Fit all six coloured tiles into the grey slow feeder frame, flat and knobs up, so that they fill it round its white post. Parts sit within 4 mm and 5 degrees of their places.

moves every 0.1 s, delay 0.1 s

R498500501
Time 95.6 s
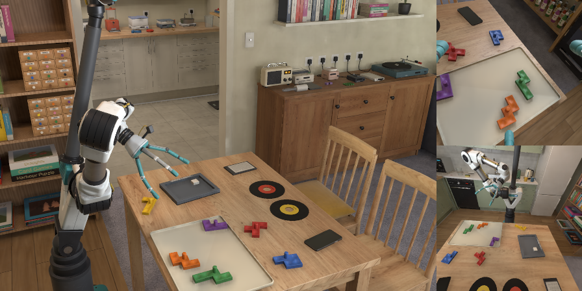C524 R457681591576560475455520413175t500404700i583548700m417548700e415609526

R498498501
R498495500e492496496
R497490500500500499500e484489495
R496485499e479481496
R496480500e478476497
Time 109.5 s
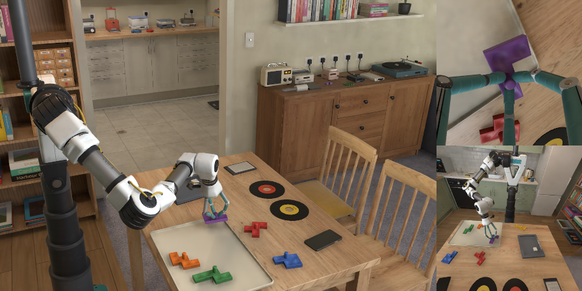C524 R495743628510594532557468576011t500488699i509505699m489506699e438673528

hold
R499499500
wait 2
R496492504500501500500
R491485510500504500500
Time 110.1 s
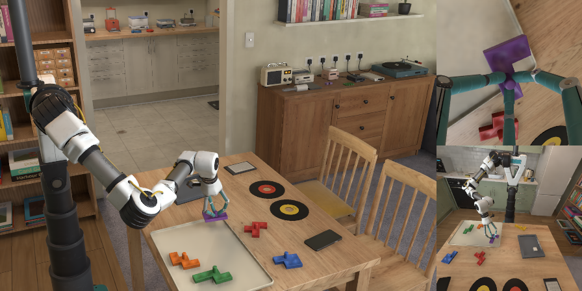C524 R495742628510594532557468576011t500488699i509505699m489506699e438672528

R482482521500509500500
R472485532499514500500
R462491543499521500500
R456494552499527500500i483491492m518490492
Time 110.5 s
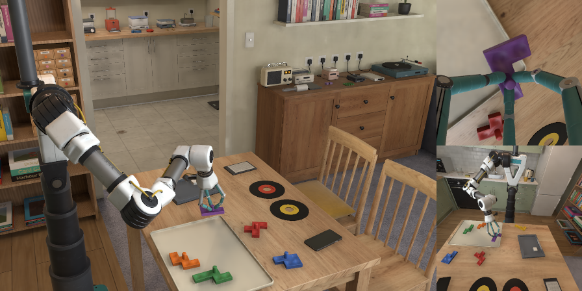C524 R490737634512594531563468571011t500488699i509505699m489506699e438674531

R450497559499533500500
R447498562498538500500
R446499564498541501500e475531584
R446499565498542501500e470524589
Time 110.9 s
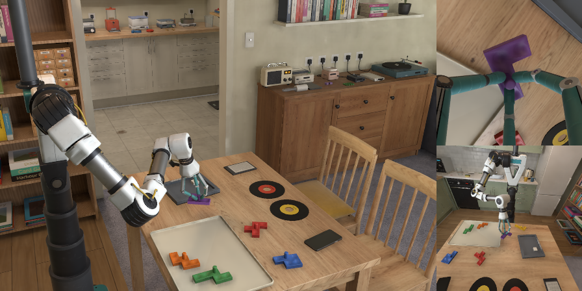C524 R475735653522595523585470544011t500488699i509505699m489506699e433686552

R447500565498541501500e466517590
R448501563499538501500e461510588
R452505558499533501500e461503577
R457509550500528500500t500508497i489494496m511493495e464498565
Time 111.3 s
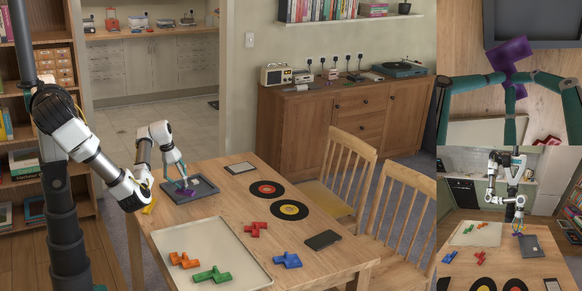C524 R457736675528596508596472498000t500493697i503501696m495503697e421693584

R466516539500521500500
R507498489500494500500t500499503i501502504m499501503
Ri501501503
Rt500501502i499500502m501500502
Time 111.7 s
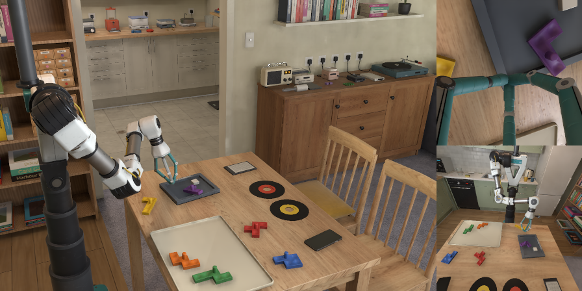C524 R446739687528596500593473477000t500493698i504501698m495503698e412693600

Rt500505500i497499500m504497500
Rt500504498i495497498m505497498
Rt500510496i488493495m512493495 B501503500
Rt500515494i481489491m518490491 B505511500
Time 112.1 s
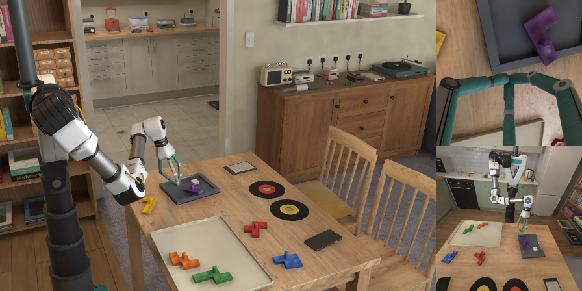C524 R451736681528596504595473486000t500494700i505503700m494503700e416694593

R499500502t500515494i480489491m519489491 B510522500
Ri481489491 B513528500
B511524500
hold
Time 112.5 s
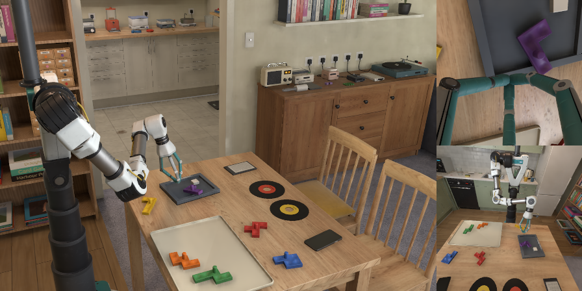C524 R452736689528596504595473486000t500495699i503503700m495503699e416693602

hold
hold
hold
hold
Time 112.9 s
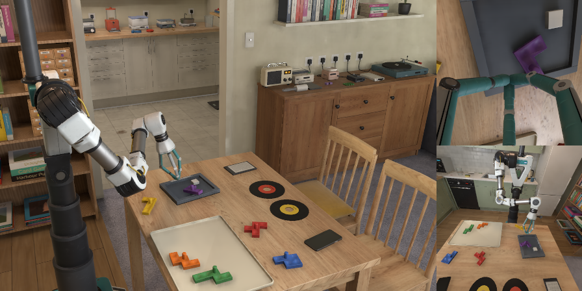C524 R451736694528596503595473486000t500495699i504503700m495503699e416694604

hold
hold
hold
hold
